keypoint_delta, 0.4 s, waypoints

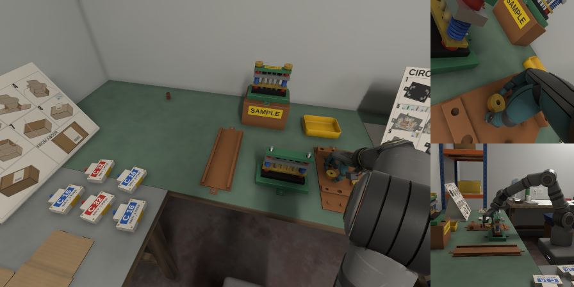R 374 524 415, 0 100 0, -19 0 98, 25, tips 13 14 105, 13 65 105, 5 37 62. Base. Camera 1345, 0 69 73, 100 0 0

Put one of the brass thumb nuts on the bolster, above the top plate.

R500500500498500509502500491t500507500i500493500m500500500 B500500500
